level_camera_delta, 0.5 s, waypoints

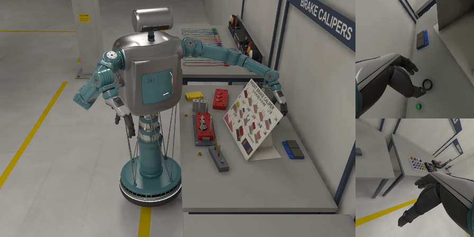R -214 757 1135, 0 100 0, 65 0 -76, 96, tips 15 -12 123, 21 106 124, 4 106 125. L 610 1003 1683, 0 100 0, -49 0 87, 51, tips 15 -14 124, 24 -80 126, 6 -80 125. Base. Camera 1074, 1 53 85, 100 -1 0

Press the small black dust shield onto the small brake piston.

R500501500t500500500 L502544500t500500500i500500500m500500500 B500500500
